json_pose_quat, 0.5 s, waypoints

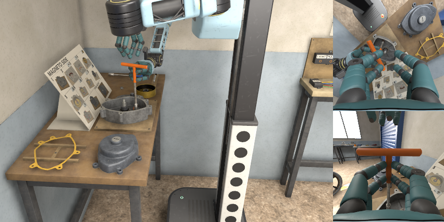R 357 6 1066, 27 96 1, 96 -27 2, 6, tips 19 -10 131, 19 12 130, -19 11 131, -19 -11 131. L 364 57 1177, 0 1 -100, 61 79 1, 22, tips 19 19 131, 19 -19 131, -19 -19 131, -19 19 131. Base. Camera 157 1164 1520, 5 -88 -47, -100 -6 0
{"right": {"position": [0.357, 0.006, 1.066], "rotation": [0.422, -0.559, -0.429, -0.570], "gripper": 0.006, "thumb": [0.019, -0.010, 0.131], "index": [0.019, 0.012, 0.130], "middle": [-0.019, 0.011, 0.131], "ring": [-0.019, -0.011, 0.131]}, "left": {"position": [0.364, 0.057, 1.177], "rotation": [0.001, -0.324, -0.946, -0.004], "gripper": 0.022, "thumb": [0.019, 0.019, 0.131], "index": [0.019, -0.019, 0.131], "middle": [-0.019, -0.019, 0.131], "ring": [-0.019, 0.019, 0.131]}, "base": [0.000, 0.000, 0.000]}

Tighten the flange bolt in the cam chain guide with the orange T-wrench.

{"right": {"position": [0.357, 0.005, 1.064], "rotation": [0.422, -0.561, -0.429, -0.567], "gripper": 0.000, "thumb": [0.019, 0.007, 0.123], "index": [0.019, -0.013, 0.117], "middle": [-0.019, -0.014, 0.116], "ring": [-0.019, 0.010, 0.120]}, "left": {"position": [0.360, 0.012, 1.153], "rotation": [0.000, -0.142, -0.990, 0.001], "gripper": 0.023, "index": [0.019, -0.020, 0.131], "middle": [-0.019, -0.020, 0.131], "ring": [-0.019, 0.020, 0.131]}}
